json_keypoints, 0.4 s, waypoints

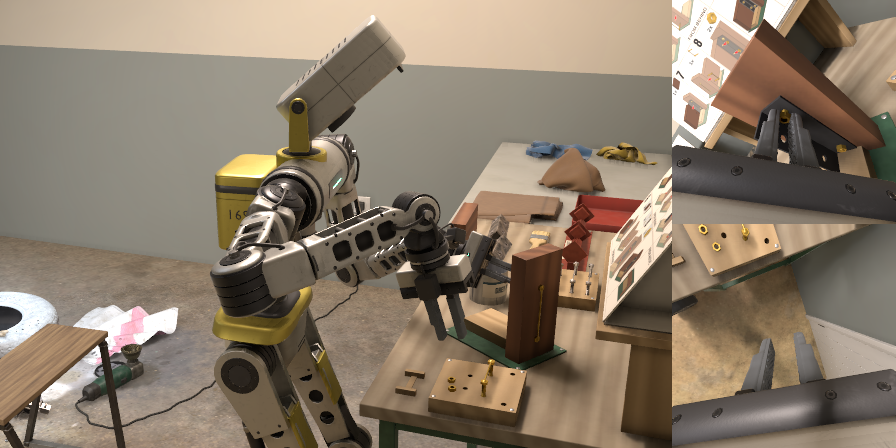R 385 -360 1053, 30 -1 -95, 93 -23 30, 24. L 484 45 987, 93 -31 -21, -32 -35 -88, 12. Base. Camera 477 -1584 1667, -21 92 -33, 97 22 0
{"right": {"points": [348.6, -359.8, 1167.2, 364.7, -355.3, 1046.4, 405.4, -365.6, 1059.5]}, "left": {"points": [373.0, 82.1, 1011.6, 479.2, 38.9, 972.6, 489.3, 50.3, 1001.0]}, "base": [0.0, 0.0, 0.000]}

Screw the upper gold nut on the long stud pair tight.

{"right": {"points": [348.6, -359.7, 1167.4, 364.8, -355.3, 1046.5, 405.5, -365.6, 1059.6]}, "left": {"points": [370.9, 80.5, 971.3, 487.4, 48.5, 970.5, 482.7, 43.1, 997.7]}}
